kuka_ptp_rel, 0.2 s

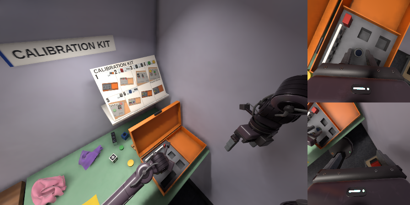R joints 23 124 -23 131 -71 26 122, 303 -413 323, 0 0 -100, 0 -100 0, 110. L joints 10 6 -57 98 -10 -73 30, 387 -126 62, 34 -27 -90, -63 -78 0, 42. Torso joints 797. Base. Head -9 39. Camera 138 -16 740, 77 -11 -63, -15 -99 0

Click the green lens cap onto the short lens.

R: PTP_REL {A1 -0.04, A2 -0.02, A3 0.05, A4 -0.01, A5 -0.01, A6 0.00, A7 0.02}
L: PTP_REL {A1 -0.70, A2 -0.48, A3 1.37, A4 2.60, A5 -0.95, A6 -2.68, A7 -0.48}
